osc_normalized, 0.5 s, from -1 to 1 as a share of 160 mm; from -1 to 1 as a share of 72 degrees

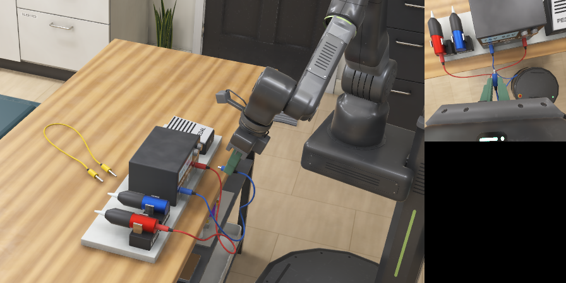R 210 497 148, 31 3 -95, 11 -99 1, 10. Base. Camera -294 1635 962, 38 -77 -52, -87 -48 8

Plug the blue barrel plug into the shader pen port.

[0.122, 0.541, -0.337, 0.008, -0.024, 0.071, 1.00, 0.000, 0.000, 0.000]
